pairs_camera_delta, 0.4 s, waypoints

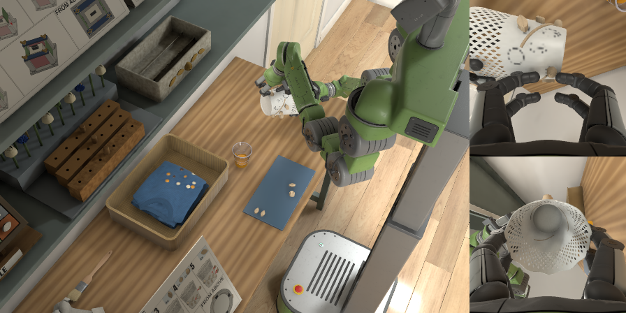R 226 -225 2028, -89 23 -40, -11 73 67, 112, tips 18 -65 147, 18 64 147, -18 64 147, -18 -62 147. L 133 -253 1957, -18 33 93, -90 33 -29, 21, tips 18 18 131, 18 -19 131, -18 -19 131, -18 19 131. Base. Camera 1606, 3 -62 -78

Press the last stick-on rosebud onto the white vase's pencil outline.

R: position x=+0 y=+0 z=+0 rotation rx=+0.0 ry=-0.1 rz=+0.1 grip=-15 thumb thumb_x=+0 thumb_y=+26 thumb_z=+3 index index_x=+2 index_y=-42 index_z=+1 middle middle_x=+2 middle_y=-43 middle_z=+1 ring ring_x=+2 ring_y=+36 ring_z=+1 | L: position x=+2 y=-2 z=+0 grip=+1 thumb thumb_x=+0 thumb_y=+1 thumb_z=+0 index index_x=+0 index_y=+0 index_z=+0 middle middle_x=+0 middle_y=+0 middle_z=+0 ring ring_x=+0 ring_y=+0 ring_z=+0 | base forward=+0 left=+0 turn_left=+0.0
